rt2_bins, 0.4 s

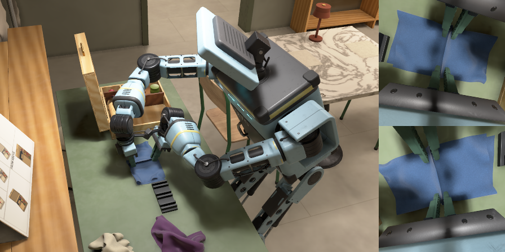R 535 -173 15, -14 2 -99, 7 100 1, 11. L 441 -168 17, 37 -3 -93, -6 -100 0, 11. Base. Camera 888 1020 1192, -35 -70 -62, -90 43 3

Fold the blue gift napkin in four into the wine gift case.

0 128 128 131 128 128 128 242 128 127 132 128 128 128 242 128 128 128
